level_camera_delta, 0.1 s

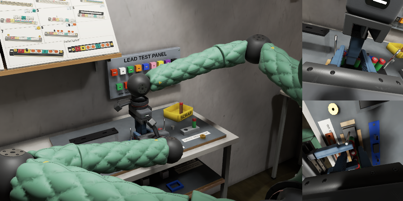R -56 574 1025, 0 100 0, -48 0 88, 31. L -53 564 1020, -49 15 86, 87 0 49, 41. Camera 656, -1 39 92, 100 3 0

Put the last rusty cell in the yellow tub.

R500507501500500500500 L500513500498500499500
